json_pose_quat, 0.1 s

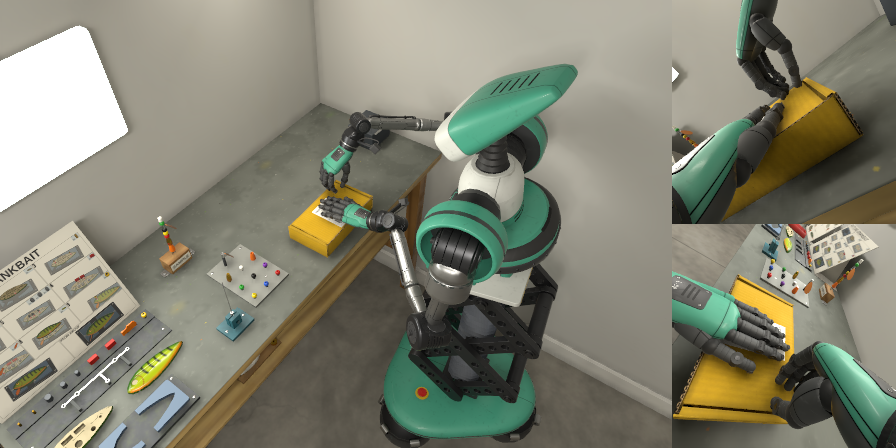R 517 -105 70, -1 -2 -100, 46 89 -2, 16, tips 15 31 124, 22 63 126, 4 62 125, -12 63 122, -28 65 109. L 448 -28 -5, 45 -7 -89, -88 12 -45, 32, tips 55 -104 74, 27 -145 95, 4 -156 99, -18 -147 95, -40 -123 85. Base. Camera -87 992 1230, 34 -59 -73, -89 -46 -4
{"right": {"position": [0.517, -0.105, 0.070], "rotation": [0.004, -0.239, -0.971, 0.009], "gripper": 0.016, "thumb": [0.015, 0.031, 0.124], "index": [0.022, 0.063, 0.126], "middle": [0.004, 0.062, 0.125], "ring": [-0.012, 0.063, 0.122], "little": [-0.028, 0.065, 0.109]}, "left": {"position": [0.448, -0.028, -0.005], "rotation": [0.150, -0.640, 0.733, -0.177], "gripper": 0.032, "thumb": [0.055, -0.104, 0.074], "index": [0.027, -0.145, 0.095], "middle": [0.004, -0.156, 0.099], "ring": [-0.018, -0.147, 0.095], "little": [-0.040, -0.123, 0.085]}, "base": [0.000, 0.000, 0.000]}

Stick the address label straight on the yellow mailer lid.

{"right": {"position": [0.517, -0.105, 0.065], "rotation": [0.008, -0.239, -0.971, 0.012], "gripper": 0.018, "index": [0.021, 0.063, 0.126], "middle": [0.004, 0.065, 0.127], "little": [-0.027, 0.064, 0.109]}, "left": {"position": [0.423, -0.025, -0.013], "rotation": [0.146, -0.641, 0.735, -0.168], "gripper": 0.029, "thumb": [0.056, -0.103, 0.075], "index": [0.027, -0.142, 0.098], "middle": [0.004, -0.153, 0.102], "ring": [-0.018, -0.144, 0.098]}}
